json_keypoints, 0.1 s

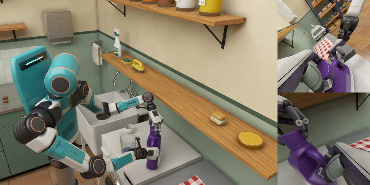R 419 371 163, -17 80 -57, 98 21 0, 15, tips 15 29 122, 18 58 122, 4 60 122, -13 57 120, -28 59 108. L 408 434 271, -1 1 -100, -71 70 1, 49, tips 18 -17 122, 22 -82 123, 4 -81 123, -8 -29 64, -17 -31 56. Camera 665 -872 1202, -24 86 -44, 96 27 0
{"right": {"points": [439.2, 274.7, 232.0, 401.7, 367.3, 163.2, 436.2, 374.7, 163.3], "thumb": [15.0, 28.9, 122.1], "index": [18.0, 57.9, 121.6], "middle": [3.5, 60.4, 121.5], "ring": [-12.6, 57.1, 119.5], "little": [-28.0, 59.3, 107.6]}, "left": {"points": [409.4, 433.3, 390.5, 383.6, 458.7, 271.0, 433.0, 410.2, 270.1], "thumb": [17.5, -17.3, 121.8], "index": [22.3, -82.0, 122.9], "middle": [4.1, -81.0, 123.0], "ring": [-8.3, -28.9, 64.1], "little": [-17.4, -30.9, 56.2]}}

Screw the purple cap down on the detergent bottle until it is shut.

{"right": {"points": [440.2, 274.8, 230.6, 409.9, 369.0, 162.0, 429.9, 373.3, 162.0], "thumb": [21.6, 73.3, 94.2], "index": [20.3, 39.9, 115.5], "middle": [5.1, 48.5, 116.5], "ring": [-12.2, 55.0, 119.0], "little": [-27.9, 60.1, 107.6]}, "left": {"points": [407.3, 434.9, 388.9, 386.5, 455.1, 269.3, 425.1, 416.5, 268.5], "thumb": [14.0, -58.4, 104.7], "index": [21.3, -56.8, 119.3], "middle": [6.1, -55.9, 115.0], "ring": [-8.6, -29.2, 62.8], "little": [-16.5, -30.9, 56.3]}}
